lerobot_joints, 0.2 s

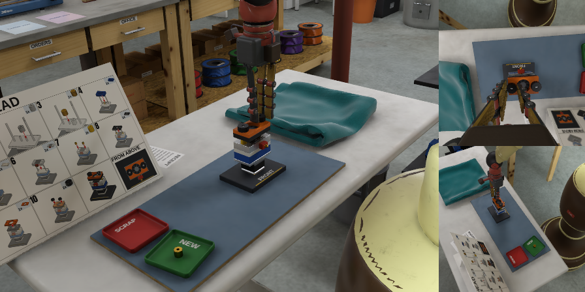R joints 32 26 29 84 0 40 155, 550 -327 164, 0 0 -100, 13 99 0, 23. Torso joints 247. Camera 4 551 631, 53 -70 -47, -81 -58 -6
{"j1.pos": 32.4, "j2.pos": 26.4, "j3.pos": 29.1, "j4.pos": 83.8, "j5.pos": 0.5, "j6.pos": 40.3, "j7.pos": 154.8, "grip.pos": 18, "t1.pos": 247.3}

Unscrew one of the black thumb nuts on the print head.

{"j1.pos": 32.5, "j2.pos": 26.5, "j3.pos": 29.1, "j4.pos": 83.6, "j5.pos": 0.5, "j6.pos": 40.6, "j7.pos": 133.1, "grip.pos": 13, "t1.pos": 247.3}
